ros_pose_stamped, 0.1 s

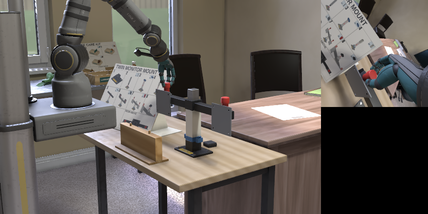R 453 13 232, -3 -2 -100, 93 37 -3, 26, tips 12 20 104, 20 58 105, 6 59 105. Base. Camera -487 -1387 514, 53 82 -22, 84 -55 -2
pose: {position: {x: 0.4530, y: 0.0135, z: 0.2319}, orientation: {x: -0.563, y: -0.826, z: 0.015, w: 0.005}}
gripper: {position: 0.0255}
thumb: {thumb_x: 0.0125, thumb_y: 0.0204, thumb_z: 0.1043}
index: {index_x: 0.0198, index_y: 0.0581, index_z: 0.1051}
middle: {middle_x: 0.0055, middle_y: 0.0590, middle_z: 0.1048}
base: {forward: 0.0000, left: 0.0000, turn_left: 0.000}

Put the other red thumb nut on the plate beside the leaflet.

pose: {position: {x: 0.4535, y: 0.0133, z: 0.2338}, orientation: {x: -0.341, y: -0.939, z: 0.047, w: 0.013}}
gripper: {position: 0.0349}
thumb: {thumb_x: 0.0125, thumb_y: 0.0150, thumb_z: 0.1043}
index: {index_x: 0.0199, index_y: 0.0624, index_z: 0.1052}
middle: {middle_x: 0.0055, middle_y: 0.0634, middle_z: 0.1048}
base: {forward: 0.0001, left: 0.0002, turn_left: 0.000}
